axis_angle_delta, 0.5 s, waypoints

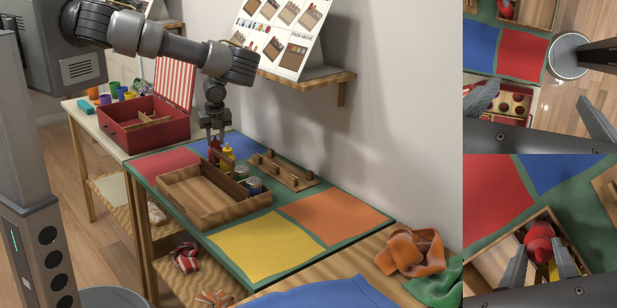R 482 -254 148, 11 14 -98, 80 -60 0, 35. L 371 16 475, -5 -17 -98, -95 30 0, 110. Base. Camera -640 -1296 842, 68 59 -44, 64 -77 -3

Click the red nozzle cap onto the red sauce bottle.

right position: -0.1 0.0 -0.7; gripper: 0.0
left rotation: 0.18 -0.98 0.01 0.1
